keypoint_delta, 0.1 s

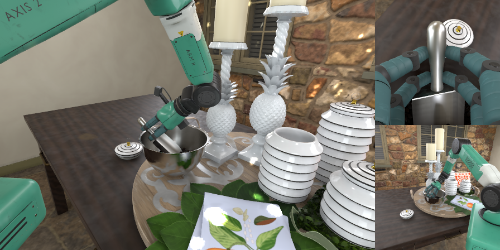R -112 274 626, -66 64 39, 39 -15 91, 16, tips 18 -16 146, 18 15 146, -18 11 146, -18 -14 146. Camera 449, 1 37 93, 100 -3 0

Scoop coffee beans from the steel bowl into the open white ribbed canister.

R502499491505494523494497495t500523488i500465480m500468481r500534480
